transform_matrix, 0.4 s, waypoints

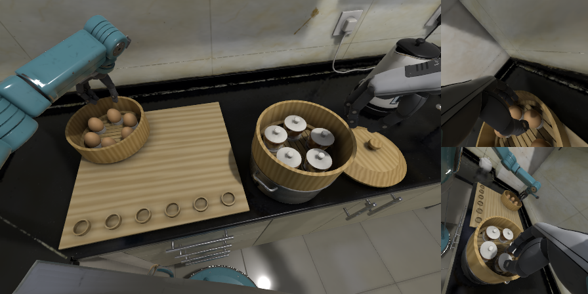R 438 -243 249, 1 0 -100, 36 93 0, 18, tips 15 30 124, 21 64 125, 4 63 125. L 590 429 119, 1 0 -100, 9 -100 0, 47, tips 15 -16 124, 22 -78 125, 4 -78 126. Base. Head 6 54. Camera 148 8 534, 58 6 -81, 11 -99 0
right matrix: -0.931 0.365 0.006 0.438 0.365 0.931 0.002 -0.243 -0.005 0.004 -1.000 0.249; gripper: 0.018; thumb: 0.015 0.030 0.124; index: 0.021 0.064 0.125; middle: 0.004 0.063 0.125
left matrix: 0.996 0.088 0.007 0.590 0.088 -0.996 0.004 0.429 0.008 -0.003 -1.000 0.119; gripper: 0.047; thumb: 0.015 -0.016 0.124; index: 0.022 -0.078 0.125; middle: 0.004 -0.078 0.126
base: 0.000 0.000 0.000
head: 0.112 0.948

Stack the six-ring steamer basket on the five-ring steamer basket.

right thumb: 0.016 0.031 0.124
left matrix: 0.996 0.088 0.006 0.590 0.088 -0.996 0.004 0.428 0.007 -0.003 -1.000 0.120; thumb: 0.015 -0.015 0.124; index: 0.021 -0.078 0.125
base: 0.000 0.000 0.010
